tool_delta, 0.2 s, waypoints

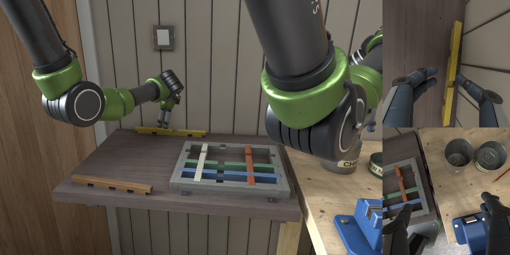R 367 252 670, 9 95 30, 95 1 -31, 126, tips 0 -75 146, 12 74 147, -12 74 147. L -107 388 1043, -20 91 37, 15 -35 93, 34, tips 0 26 145, 12 -25 147, -12 -25 146. Base. Camera 464, 0 37 93, 100 1 0

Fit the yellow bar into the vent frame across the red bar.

R500500500 L490513519503491502500t500499500i500500500m500501499
